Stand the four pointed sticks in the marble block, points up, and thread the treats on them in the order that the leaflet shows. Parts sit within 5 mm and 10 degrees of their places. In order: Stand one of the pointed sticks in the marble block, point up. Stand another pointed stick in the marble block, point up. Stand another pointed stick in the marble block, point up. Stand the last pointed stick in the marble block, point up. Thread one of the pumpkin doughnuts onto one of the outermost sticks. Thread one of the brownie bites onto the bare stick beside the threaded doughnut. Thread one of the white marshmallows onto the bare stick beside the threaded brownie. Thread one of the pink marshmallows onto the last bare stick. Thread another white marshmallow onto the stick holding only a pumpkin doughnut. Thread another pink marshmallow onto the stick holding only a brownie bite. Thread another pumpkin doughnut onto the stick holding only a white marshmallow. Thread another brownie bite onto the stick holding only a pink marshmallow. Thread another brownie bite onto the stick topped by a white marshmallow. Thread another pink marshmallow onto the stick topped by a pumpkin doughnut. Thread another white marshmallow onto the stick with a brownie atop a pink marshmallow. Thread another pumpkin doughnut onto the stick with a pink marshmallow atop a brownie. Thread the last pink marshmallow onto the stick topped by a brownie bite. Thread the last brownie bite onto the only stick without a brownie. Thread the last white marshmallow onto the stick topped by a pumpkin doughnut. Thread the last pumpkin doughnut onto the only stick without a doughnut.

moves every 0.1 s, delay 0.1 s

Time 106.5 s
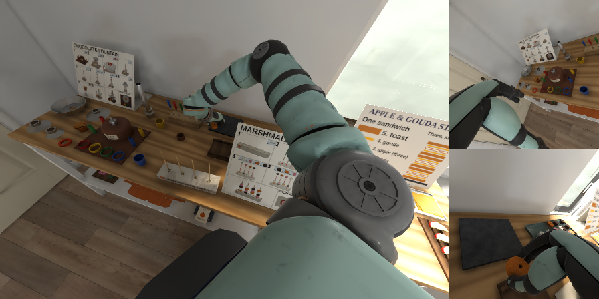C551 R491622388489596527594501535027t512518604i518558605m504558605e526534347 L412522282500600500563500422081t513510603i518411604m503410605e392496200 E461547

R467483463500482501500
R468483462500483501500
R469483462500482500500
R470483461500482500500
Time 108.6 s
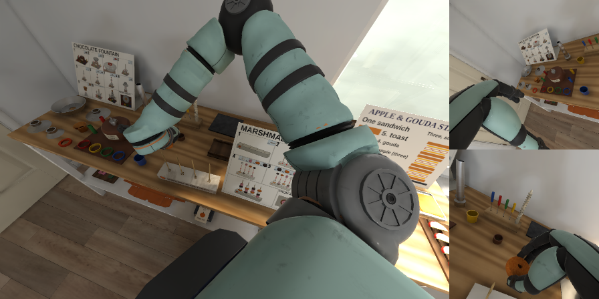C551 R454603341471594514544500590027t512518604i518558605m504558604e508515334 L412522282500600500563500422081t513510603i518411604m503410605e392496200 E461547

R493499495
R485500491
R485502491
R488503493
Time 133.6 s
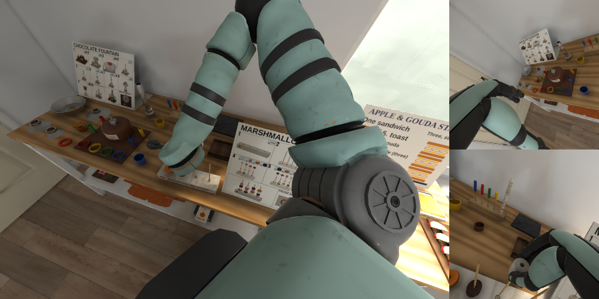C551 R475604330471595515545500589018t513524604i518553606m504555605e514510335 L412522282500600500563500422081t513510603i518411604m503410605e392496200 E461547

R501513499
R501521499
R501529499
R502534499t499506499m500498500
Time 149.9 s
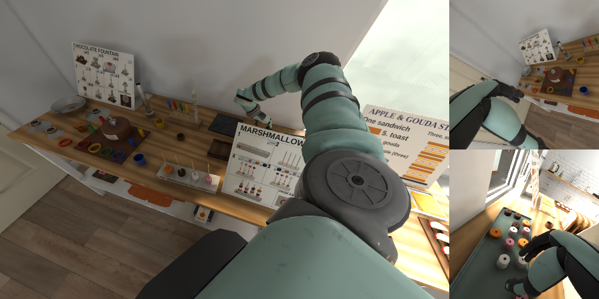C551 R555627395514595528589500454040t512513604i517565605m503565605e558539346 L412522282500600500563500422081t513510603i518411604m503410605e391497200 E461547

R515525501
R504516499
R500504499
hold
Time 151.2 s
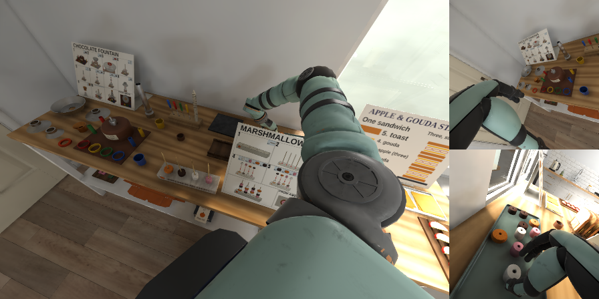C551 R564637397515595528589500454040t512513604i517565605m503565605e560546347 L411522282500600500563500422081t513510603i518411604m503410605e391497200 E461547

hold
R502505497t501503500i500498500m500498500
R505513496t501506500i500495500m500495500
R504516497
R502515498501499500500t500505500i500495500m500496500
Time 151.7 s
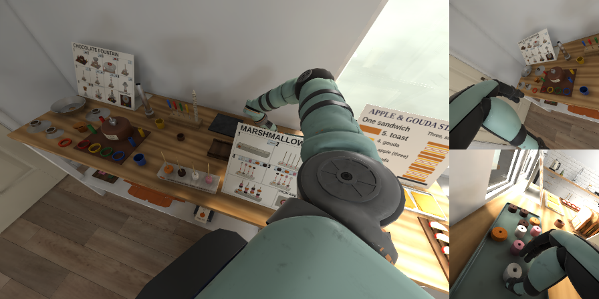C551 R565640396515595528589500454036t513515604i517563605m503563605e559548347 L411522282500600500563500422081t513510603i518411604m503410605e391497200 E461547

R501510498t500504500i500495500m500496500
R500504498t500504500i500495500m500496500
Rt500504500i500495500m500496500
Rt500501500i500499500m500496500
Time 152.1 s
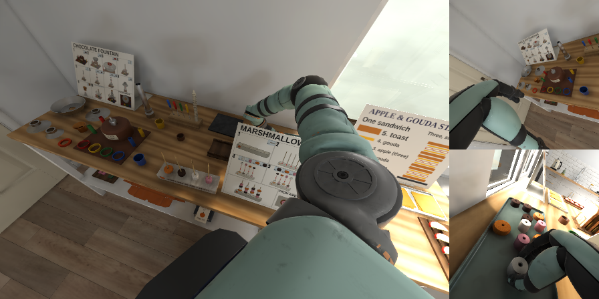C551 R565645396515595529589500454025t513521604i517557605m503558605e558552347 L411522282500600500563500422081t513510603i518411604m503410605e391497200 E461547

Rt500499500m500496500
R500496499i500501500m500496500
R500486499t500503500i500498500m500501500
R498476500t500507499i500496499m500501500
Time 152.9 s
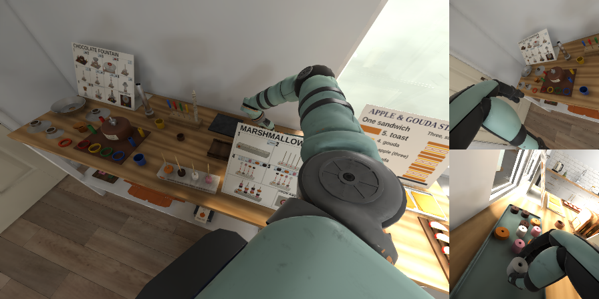C551 R558635398513595530590501457021t512522605i518556605m503555605e557545347 L411522282500600500563500422081t513510603i518411604m503410605e391497200 E461547

R449493515500492499500i500496499
R449493513500491500500
R449494509501490501500t501505499
R448494503501489501500t501506499i500496499
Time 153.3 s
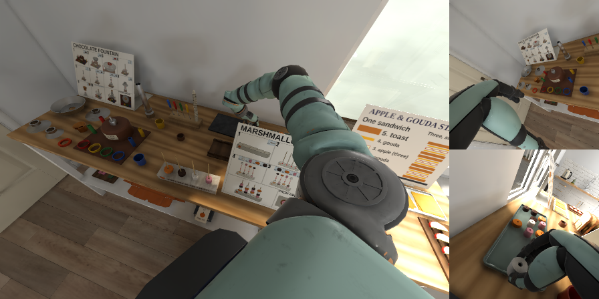C551 R537632405511595530595499468020t513523605i518555605m503554605e542547349 L412522282500600500563500422081t513510603i518411604m503410605e392496200 E461547

R448495495500486500500
R449497489500484500500
R452499483501482500500
R456500477501482500500
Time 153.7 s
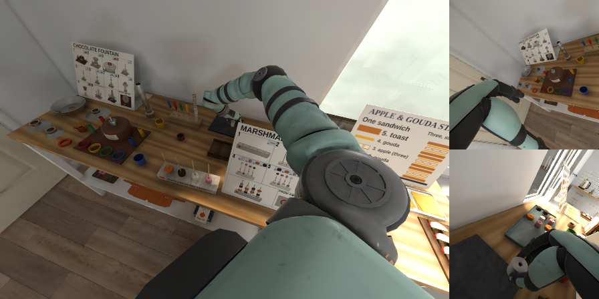C551 R514630404504595532599500488019t513523605i518555605m503554605e529547348 L412522282500600500563500422081t513510603i518411604m503410605e392496200 E461547

R460500474500482501500
R462499472500481501500
R464497471500481500500
R465494471500482500500
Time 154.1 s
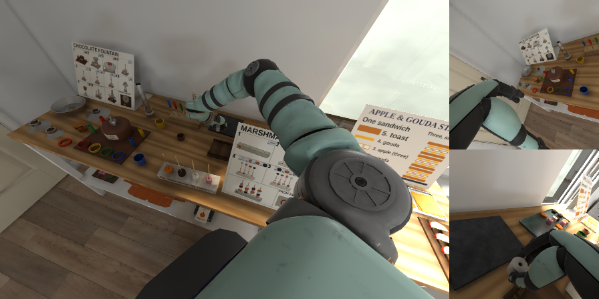C551 R495631393495594533599500516019t513524604i518555605m503554605e524543347 L412522282500600500563500422081t513510603i518411604m503410605e392496200 E461547

R466490470499482500500
R467487469499482500500
R468484468500482500500
R469481467500482500500
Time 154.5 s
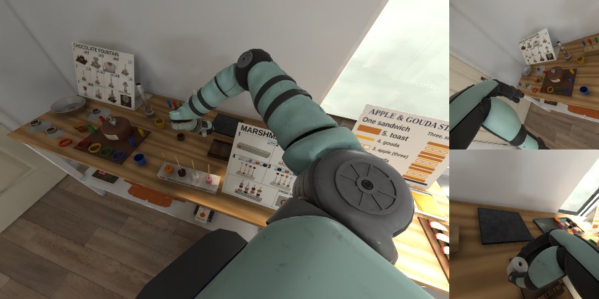C551 R479628380486595529590500543019t513524604i518555605m503554605e518538345 L412522282500600500563500422081t513510603i518411604m503410605e392496200 E461547

R470477466500481500500
R471474465499481500500
R473472465499482500500
R474471465500482500500
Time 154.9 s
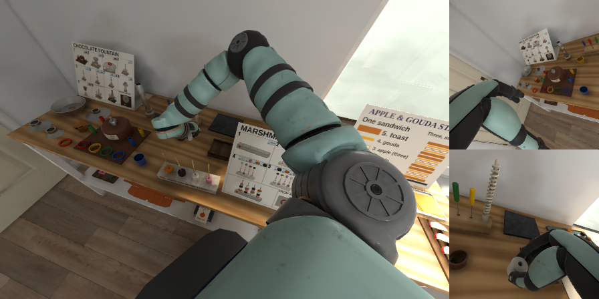C551 R465618365478595524574500567019t513524604i518555605m503554605e512529341 L412522282500600500563500422081t513510603i518411604m503410605e392496200 E461547

R473470465500482500500
R474471466499483500500
R479476472499486500500
R484482479500489500500
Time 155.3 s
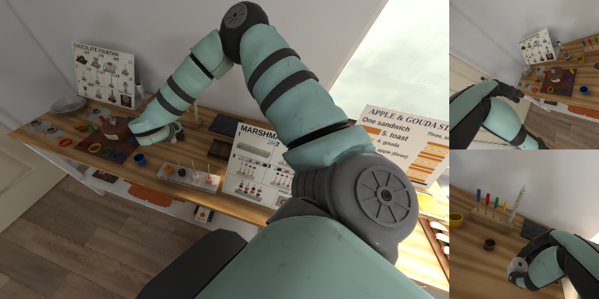C551 R453606350473595518554500584019t513524604i518555605m503554605e508519336 L412522282500600500563500422081t513510603i518411604m503410605e392497200 E461547

R492490489500494500500t502505499i499495499m500499500
R498496497
R501498500
hold
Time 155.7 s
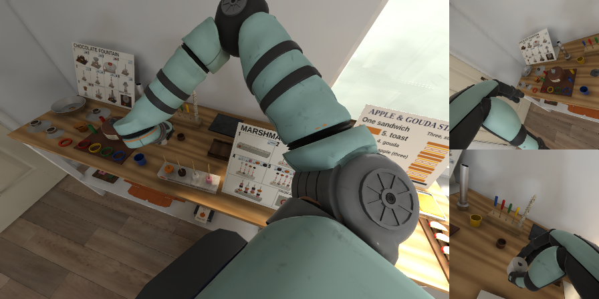C551 R449601344471595515545500590019t513524605i517555605m503554605e506515334 L412522282500600500563500422081t513510603i518411604m503410605e392497200 E461547

R501498499500500501500
R501498499
R501499494
R500500485
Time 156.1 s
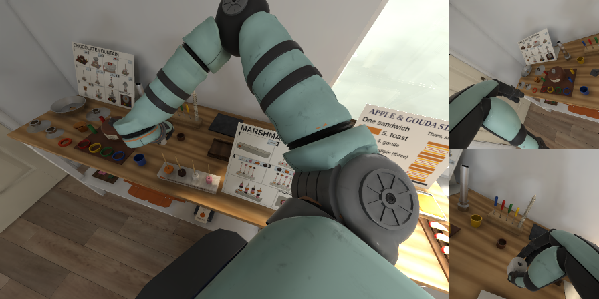C551 R449601344471594515545500590019t514523605i517555605m503554605e507515334 L412522282500600500563500422081t513510603i518411604m503410605e392497200 E461547

R500501480
R500503482
R500504488
R501505494
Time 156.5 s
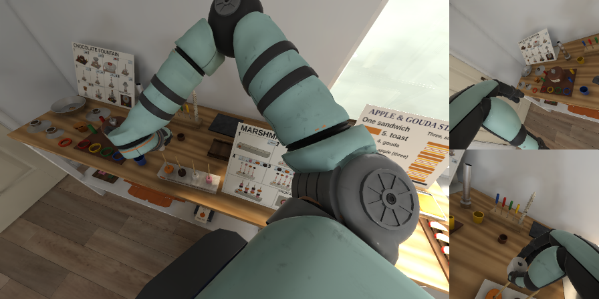C551 R448602337470594515545500590019t514523605i517555605m503554605e503515332 L412522282500600500563500422081t513510603i518411604m503410605e392497200 E461547

R502505499
R502506500
R501504500
R501501500
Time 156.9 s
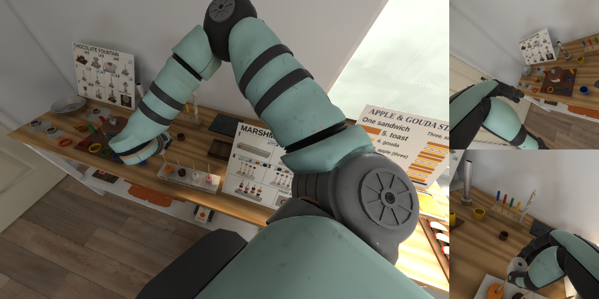C551 R448605336471594515545500590019t514523605i517555605m503554605e502517332 L412522282500600500563500422081t513510603i518411604m503410605e392497200 E461547

Rt500505498i500496499
hold
hold
hold
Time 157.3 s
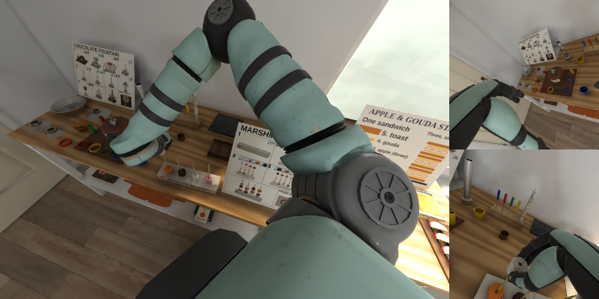C551 R448606336471594515545500590018t513524604i517555605m503554605e502518332 L412522282500600500563500422081t513510603i518411604m503410605e392497200 E461547

hold
R502499500
R503500500
hold
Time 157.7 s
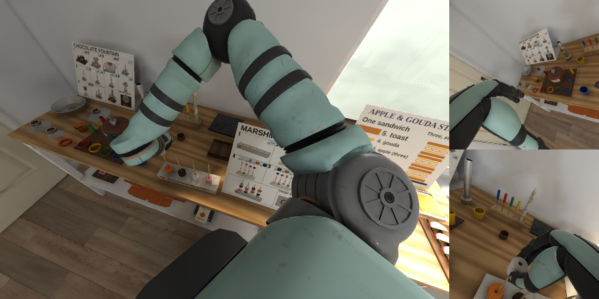C551 R449606336471594515545500590018t513524604i517555605m503554605e502518332 L412522282500600500563500422081t513510603i518411604m503410605e392497200 E461547

hold
hold
R500511500
R500524500
R499534501
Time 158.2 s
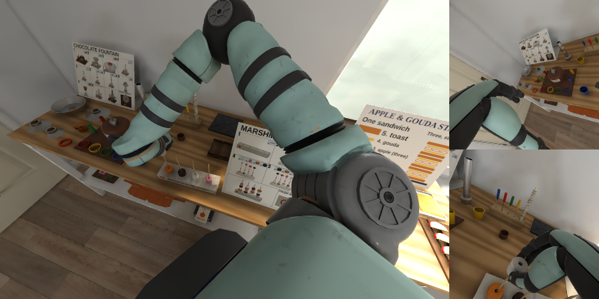C551 R449609336471595515545500589018t513524604i517555605m503554605e501520332 L412522282500600500563500422081t513510603i518411604m503410605e392497200 E461547

R499539501
R500538501
R500534501
R501525500
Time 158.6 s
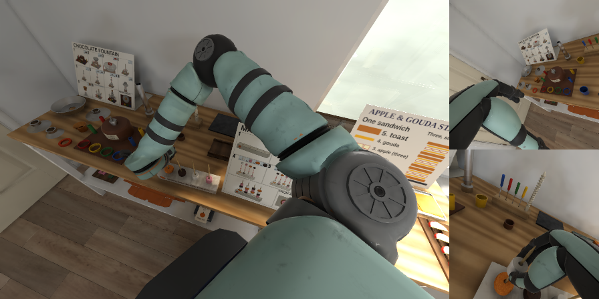C551 R448625337471595515545500589018t513524604i517555605m503554605e496532332 L412522282500600500563500422081t513510603i518411604m503410605e392497200 E461547

R501516499
R501507500
hold
hold
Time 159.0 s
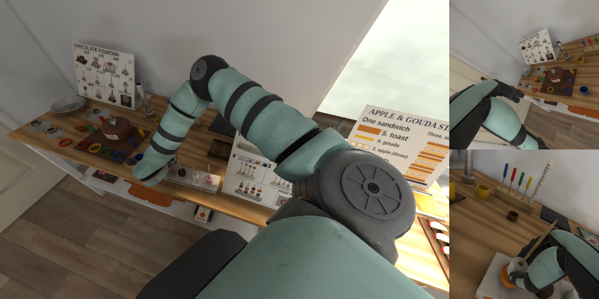C551 R448634337471595515545500589018t513524604i517555605m503554605e494539332 L412522282500600500563500422081t513510603i518411604m503410605e392497200 E461547

hold
hold
R501499499t500502500i500498500
R501500499t499500500i500499500
Rt500499500i500501500m500501500
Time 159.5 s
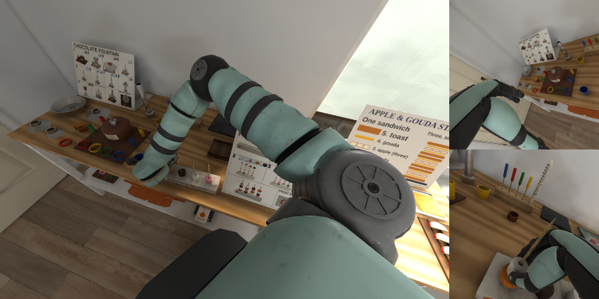C551 R448634337471594515545500590019t513524604i518555605m503554605e494539332 L412522282500600500563500422081t513510603i518411604m503410605e392497200 E461547

R501498500t500499500i500502500m500502500
R502490500t501498500i500503500m500503500
R502479499t500497500i500503500m500504500e506488503
R502466499t500492500i500508500m500510500
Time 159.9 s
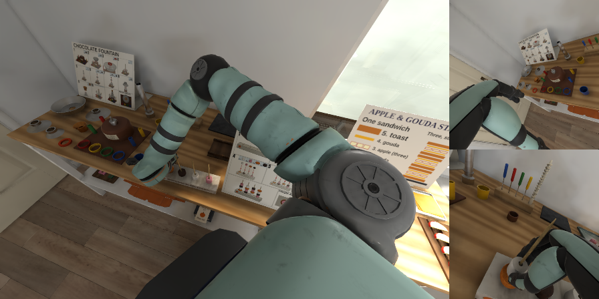C551 R448632337471594515545500589022t513522604i518557606m503556605e494538332 L412522282500600500563500422081t513510603i518411604m503410605e392497200 E461547

R502456499
R502449499
R503447501500501499500t500497500
R507451505500507499500
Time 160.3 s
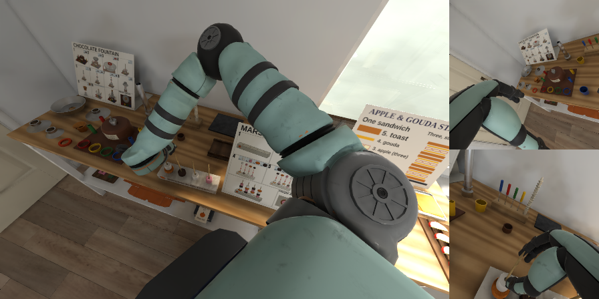C551 R448615337470594515544500590038t513515604i518565606m503565605e499524333 L412522282500600500563500422081t513510603i518411604m503410605e392496200 E461547

R512457509500513500500
R516464512500516500500
R518469514499518499500
R521474516499519499500
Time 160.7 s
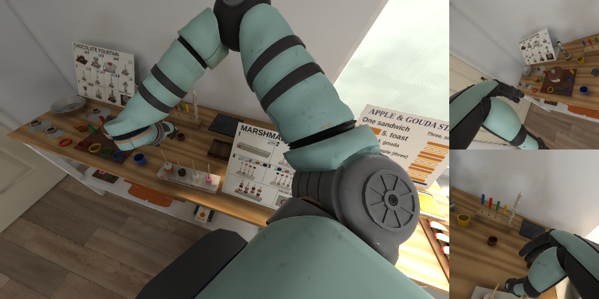C551 R453596341473594519558500581040t513513604i518565606m503566605e507512332 L412522282500600500563500422081t513510603i518411604m503410605e392497200 E461547

R524478518500519500500
R527483521501519500500
R530487523501519499500
R534492525500519499500
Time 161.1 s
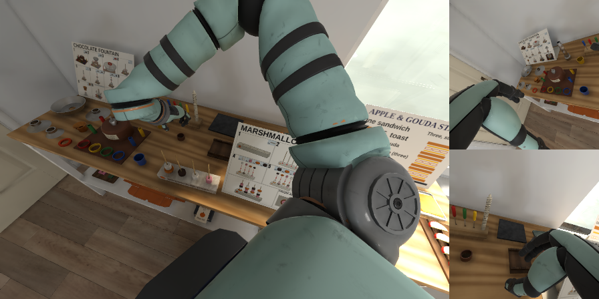C551 R463587349479595525579501562040t513513604i518565606m503566605e514506333 L412522282500600500563500422081t513510603i518411604m503410605e392497200 E461547

R537495527500519500500
R538498527500519500500
R539501526500519499500
R539506524501519499500
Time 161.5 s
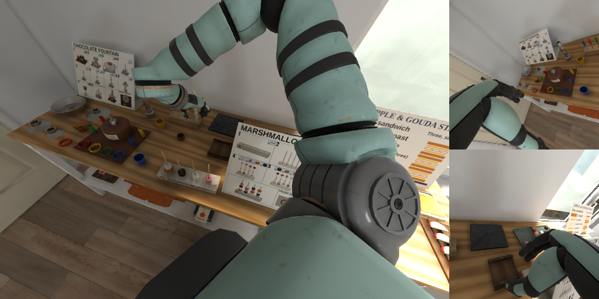C551 R478585361487595530593501537040t513513604i518565606m503566605e525506336 L412522282500600500563500422081t513510603i518411604m503410605e392497200 E461547

R538510522501519500500
R538514520500518500500
R539518518500518499500
R539523515501519499500
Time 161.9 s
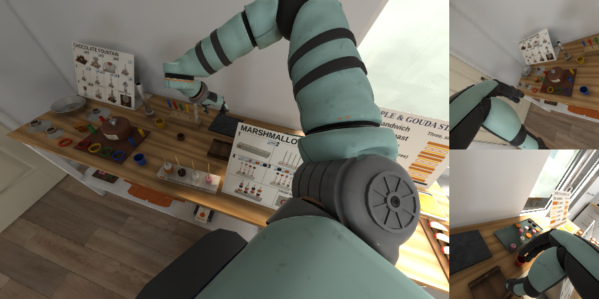C551 R495589371497595532600501509040t513513604i518565606m503566605e533510340 L412522282500600500563500422081t513510603i518411604m503410605e392497200 E461547

R539527513501519500500
R539529512500518500500
R540531511500518500500
R539532511500518500500
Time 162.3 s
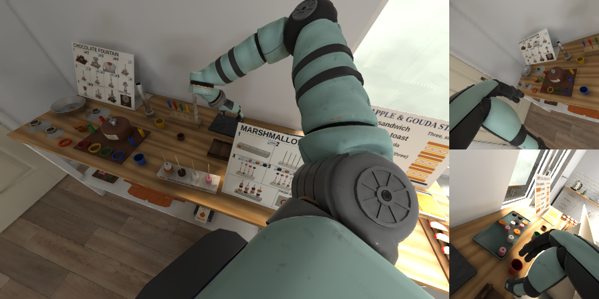C551 R513601378506595531598500480040t513513604i518565606m503566605e541519344 L412522282500600500563500422081t513510603i518411604m503410605e392497200 E461547

R539532511500518500500
R539533510501518500500
R540532510501518500500
R539532511500518500500
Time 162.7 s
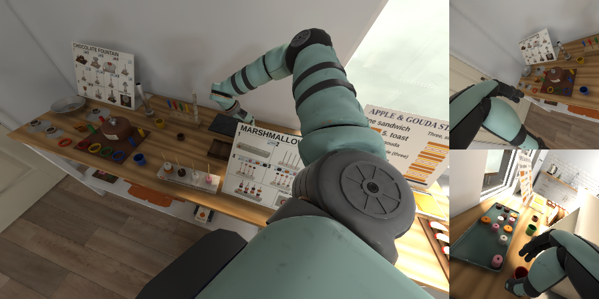C551 R530617383515595528589500453040t513513604i518565606m503566605e546530347 L412522282500600500563500422081t513510603i518411604m503410605e392497200 E461547

R536532510500517500500
R524532506501511500500
R511529502501505500500
R503516500
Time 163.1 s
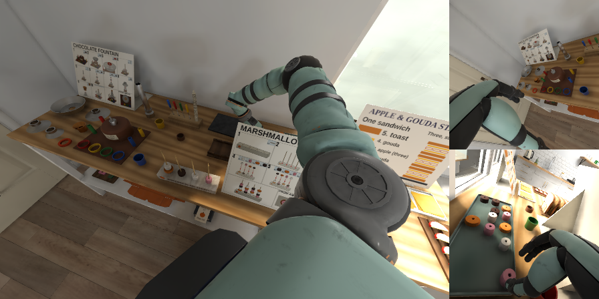C551 R545632387522595524575499434040t513513604i518565606m503566605e549543348 L412522282500600500563500422081t513510603i518411604m503410605e391497200 E461547

R500503498
hold
hold
R500498499
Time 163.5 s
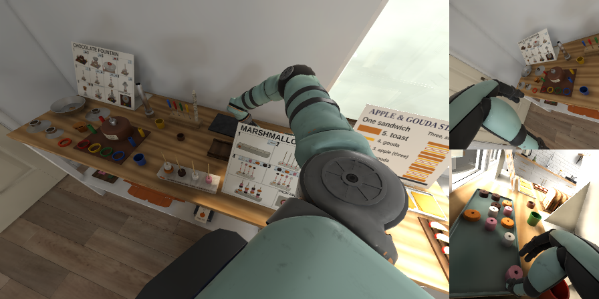C551 R546637387522595524574499433040t513513604i518565606m503566605e548546349 L412522282500600500563500422081t513510603i518411604m503410605e392496200 E461547

hold
R499498499
hold
R499498499
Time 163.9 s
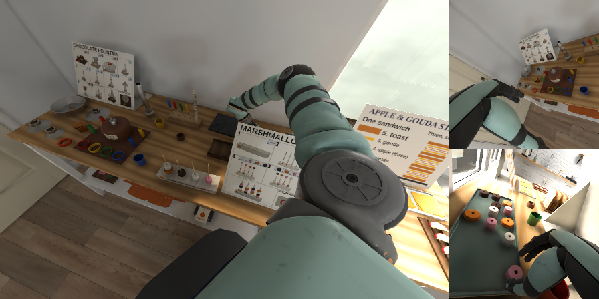C551 R546637388522595524574500433040t513513604i518565606m503566605e548546349 L412522282500600500563500422081t513510603i518411604m503410605e392496200 E461547

hold
hold
R502506496t500503501i500497500m500498501
R504513494t500505501i500494500m500496501
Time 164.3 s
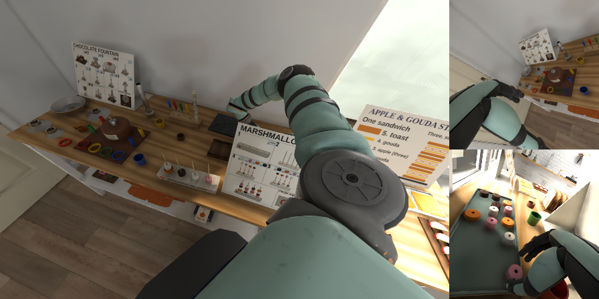C551 R546637388522595524574500433040t513513604i518565606m503566605e548546349 L412522282500600500563500422081t513510603i518411604m503410605e392497200 E461547

R503515494t500505500m500495500
R502515496t500506500i500494500m500494500
R500510498t500506500i500494500m500494500
R500504498i500494500m500495500
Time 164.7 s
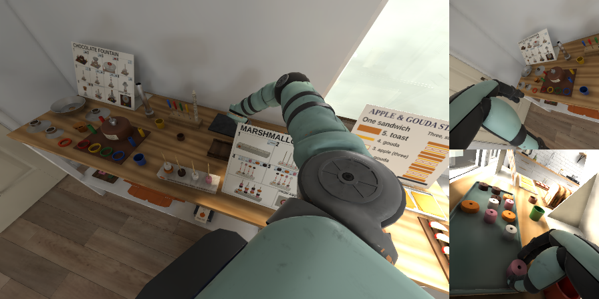C551 R547644386522595523574499433027t513519605i518558606m503560606e547551349 L412522282500600500563500422081t513510603i518411604m503410605e392496200 E461547

R500500498501500501500t500505500i500494500m500495500
R500500499t500500499i500499500m500495500
Rm500495500
R500498500t500505499i500495499m500501500
